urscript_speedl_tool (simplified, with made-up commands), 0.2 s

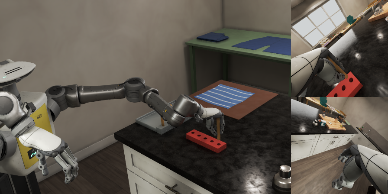R -303 545 783, 0 100 0, 94 0 -35, 71, tips 11 7 134, 25 95 136, 6 95 135, -11 96 131. L 243 788 1333, 22 97 10, -88 24 -41, 5, tips 16 -34 134, 26 -58 136, 6 -54 134, -11 -51 131. Base. Camera 1791, -4 40 91, 99 11 0

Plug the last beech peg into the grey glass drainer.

right: speedl(in_tool([-0.002, -0.001, 0.000, 0.00, 0.00, 0.00]), a=5)
right: rq_move(80)
right: set_thumb([0.000, 0.000, 0.000])
right: set_index([0.000, 0.000, 0.000])
right: set_middle([0.000, 0.000, 0.000])
right: set_ring([0.000, 0.000, 0.000])
left: speedl(in_tool([-0.147, -0.065, -0.042, 0.00, 0.12, 0.45]), a=5)
left: rq_move(255)
left: set_thumb([-0.005, 0.013, 0.005])
left: set_index([-0.001, -0.005, 0.004])
left: set_middle([0.000, 0.000, 0.000])
left: set_ring([0.000, 0.000, 0.000])
set_base([0.000, 0.000, 0.00])
